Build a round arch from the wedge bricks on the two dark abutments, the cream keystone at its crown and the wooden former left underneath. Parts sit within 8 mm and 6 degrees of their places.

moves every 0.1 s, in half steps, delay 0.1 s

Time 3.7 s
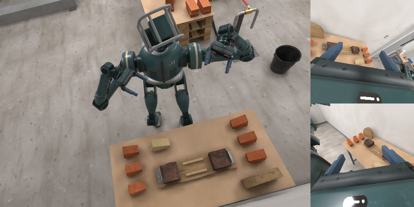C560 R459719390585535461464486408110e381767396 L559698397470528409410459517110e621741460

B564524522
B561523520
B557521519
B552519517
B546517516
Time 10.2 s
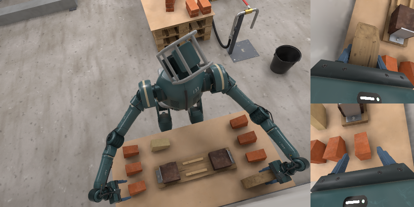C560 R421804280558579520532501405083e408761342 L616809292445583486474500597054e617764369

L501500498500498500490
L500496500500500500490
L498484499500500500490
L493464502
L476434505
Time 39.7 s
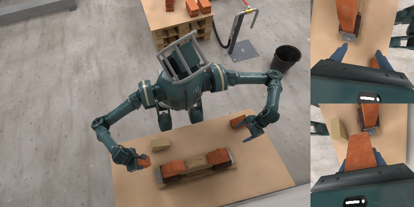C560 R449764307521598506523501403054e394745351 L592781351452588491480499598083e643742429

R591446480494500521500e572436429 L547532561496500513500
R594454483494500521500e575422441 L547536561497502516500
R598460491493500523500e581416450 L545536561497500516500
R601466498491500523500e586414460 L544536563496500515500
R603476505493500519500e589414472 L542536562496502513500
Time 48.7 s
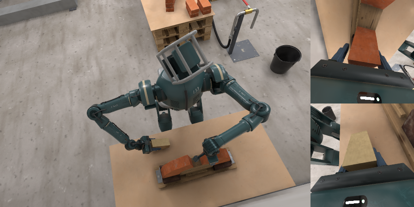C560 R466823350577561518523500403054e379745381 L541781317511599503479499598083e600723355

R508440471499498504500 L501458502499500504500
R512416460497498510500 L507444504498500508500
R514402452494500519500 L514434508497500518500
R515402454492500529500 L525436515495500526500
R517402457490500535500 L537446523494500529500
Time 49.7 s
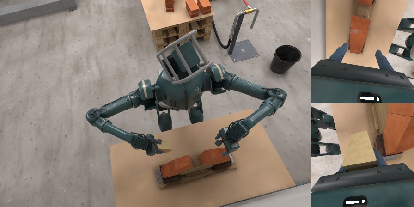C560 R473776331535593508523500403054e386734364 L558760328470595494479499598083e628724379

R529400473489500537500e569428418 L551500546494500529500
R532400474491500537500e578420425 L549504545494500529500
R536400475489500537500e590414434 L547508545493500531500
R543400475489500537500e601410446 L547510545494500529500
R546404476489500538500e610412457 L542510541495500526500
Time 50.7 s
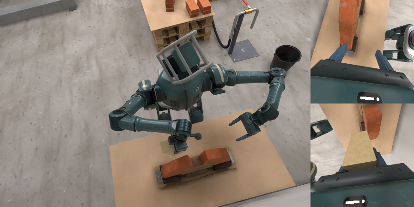C560 R500733319469595493523501403054e441690344 L576763345440579487479500598083e643738417

R598486472493500525500e652456537
R597518474494500515500e632494517
R583556480e597526495
R567580484e568540480
R543590489e542540477
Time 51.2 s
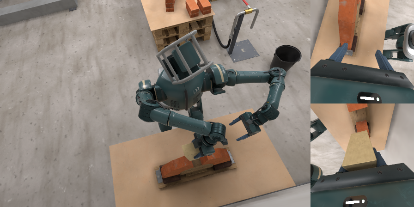C560 R520742314460591490523500403054e472689346 L576763345440579487479500598083e643738417

R525584493e525534478
R511566499e513526483
R504542501e505516489
R499516502e501508496
Re500502500
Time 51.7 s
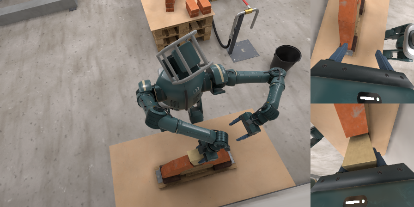C560 R524758313460591490523499403054e475695342 L576763345440579487479500598083e643738417

hold
hold
R502508501501500502500
R502524501
R502540501501500502500
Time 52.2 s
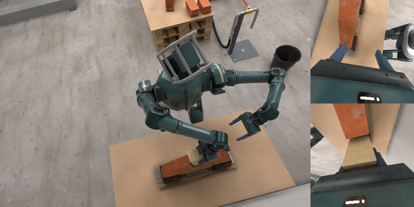C560 R524761313460591491523500403054e476697341 L576763345440579487479500598083e643738417

R499542502
R499536502
R499522502
R501510502
R499506502
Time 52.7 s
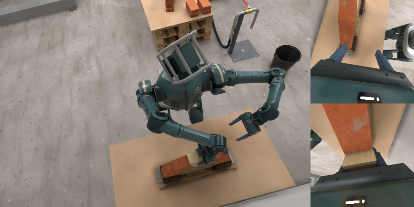C560 R524769313459591491522501403054e477700339 L576763345440579487479500598083e643738417

hold
hold
R498506501502498501518
hold
hold
hold
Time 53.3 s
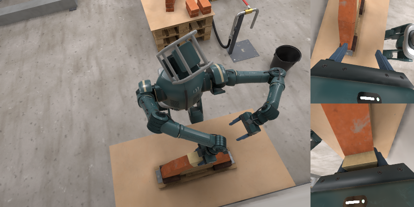C560 R524770313459591491523501403072e476701339 L576763345440579487479500598083e643738417

R500500500
hold
R500498500500500500511
R502484501
R506466500
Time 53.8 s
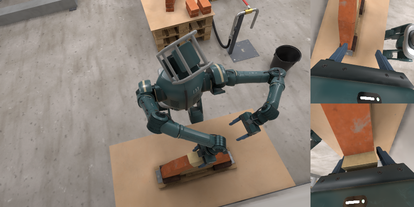C560 R524769313459591492523501403083e476700339 L576763345440579487479500598083e643738417

R506442502500500492500e486472513
R503424503504500480500e463462512
R490416505506502471500e433460510
R476422510510502465500e411466506
R461432514511500463500
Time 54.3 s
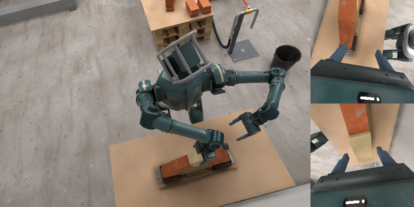C560 R522751314477597495522500403083e464692342 L576763345440579487479500598083e643738417

R449440519511500463500
R439454524509500463500
R434462527509502463500
R431472530511502463500
R432478534511500463500
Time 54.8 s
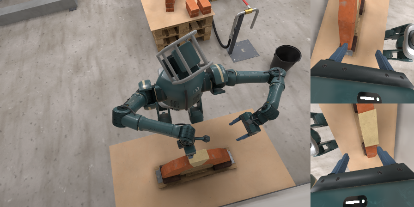C560 R507739321511599502522500403083e430692345 L576763345440579487479500598083e643738417

R434484535510500465500
R439486532508500471500
R452492523507500483500e431528530
R468496518505500491500
R485498510
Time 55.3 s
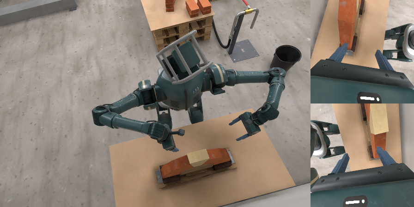C560 R493736328532594508523500403083e407701353 L576763345440579487479500598083e643738417

R495500503 L500500500
R500500500500500500500
hold
hold
hold
hold
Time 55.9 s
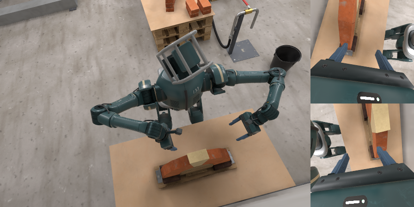C560 R492736329533594508523500403083e407701353 L576763345440579487479500598083e643738417

hold
hold
hold
hold
hold
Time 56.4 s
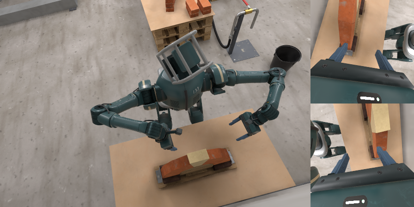C560 R492736329532594508523501403083e407701353 L576763345440579487479500598083e643738417

done
